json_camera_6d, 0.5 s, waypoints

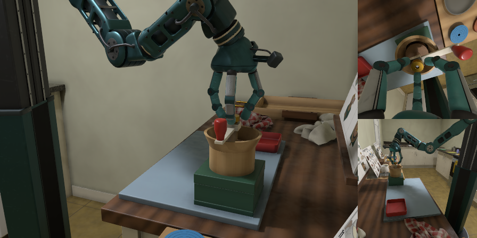R 115 -10 660, 1 96 26, -97 7 -22, 37, tips 0 -27 152, 23 13 152, -24 14 153. Base. Camera 380, -2 -96 -27
{"arm": {"position": [0.115, -0.010, 0.660], "rotation": [0.234, 0.252, -0.939, -0.972, 0.072, -0.223], "gripper": 0.037, "thumb": [0.000, -0.027, 0.152], "index": [0.023, 0.013, 0.152], "middle": [-0.024, 0.014, 0.153]}, "base": [0.000, 0.000, 0.000]}

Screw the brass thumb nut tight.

{"arm": {"position": [0.115, -0.010, 0.661], "rotation": [0.268, 0.254, -0.929, -0.963, 0.088, -0.254], "gripper": 0.028, "thumb": [0.000, -0.022, 0.152], "index": [0.019, 0.011, 0.152], "middle": [-0.019, 0.011, 0.153]}, "base": [0.000, 0.000, 0.000]}
